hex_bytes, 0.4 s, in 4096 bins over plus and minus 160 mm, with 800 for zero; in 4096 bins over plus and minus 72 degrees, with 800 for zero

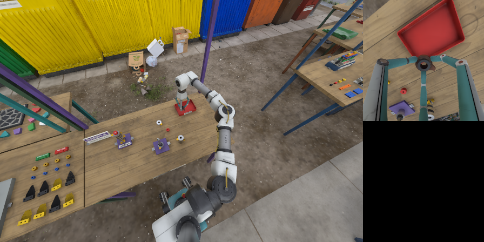R 1 856 650, 0 100 -1, 79 -1 -61, 36, tips 0 -23 198, 22 13 199, -21 13 199. Camera 953, 0 86 51, 100 0 0

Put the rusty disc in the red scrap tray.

A3C7A38D8800800800E06800800800800800800800800800
